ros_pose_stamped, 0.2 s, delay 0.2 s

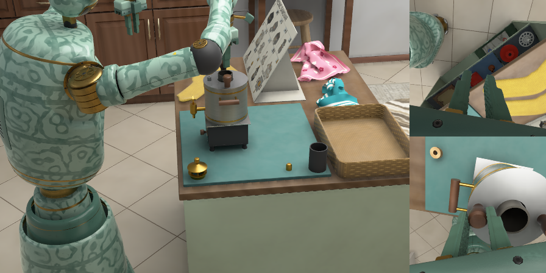R 554 -117 271, 0 2 -100, 6 -100 -2, 24. L 402 330 257, -1 0 -100, 95 32 -1, 19. Base. Camera -177 -1683 1024, 33 79 -51, 91 -41 -4
right_pose: {position: {x: 0.5536, y: -0.1173, z: 0.2706}, orientation: {x: -1.000, y: -0.029, z: -0.003, w: 0.009}}
right_gripper: {position: 0.0242}
left_pose: {position: {x: 0.4017, y: 0.3299, z: 0.2569}, orientation: {x: -0.585, y: -0.811, z: 0.002, w: 0.003}}
left_gripper: {position: 0.0192}
base: {forward: 0.0000, left: 0.0000, turn_left: 0.000}

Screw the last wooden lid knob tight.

right_pose: {position: {x: 0.5533, y: -0.1167, z: 0.2700}, orientation: {x: -0.917, y: 0.398, z: 0.001, w: 0.009}}
right_gripper: {position: 0.0000}
left_pose: {position: {x: 0.4018, y: 0.3298, z: 0.2570}, orientation: {x: -0.585, y: -0.811, z: 0.002, w: 0.003}}
base: {forward: 0.0000, left: 0.0001, turn_left: 0.000}
